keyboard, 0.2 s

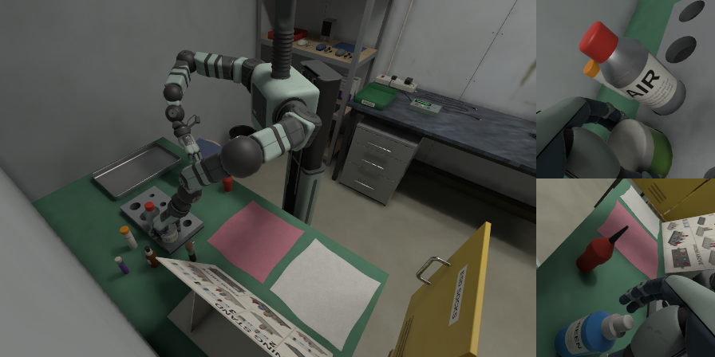R -266 694 827, 0 100 1, 59 0 -81, 61, tips 13 2 105, 20 76 106, 5 76 105, -9 34 55. L -303 746 514, 0 100 0, 93 0 37, 51, tips 13 -6 104, 20 -70 105, 5 -70 105, -8 -36 46. Base. Camera 801, 3 68 73, 100 -4 0

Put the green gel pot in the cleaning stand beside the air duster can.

R> f20 w1 x7 thumb 0 1 0 index 0 -1 0 middle 0 -1 0 L> f1 z6 thumb 0 4 0 index 0 -5 0 middle 0 -5 0
